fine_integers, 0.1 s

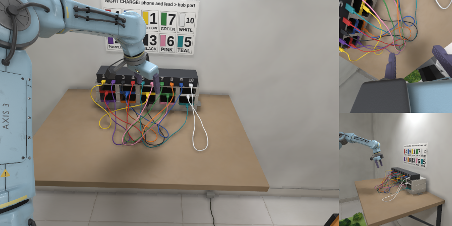R 655 88 250, 30 -3 -95, -32 -94 -7, 72. Camera 15 -242 609, 78 27 -56, 36 -93 5
65532,8831,24961,-30404,5180,-4700,7176

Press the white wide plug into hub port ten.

61130,7110,26179,-30951,3277,-3888,7176
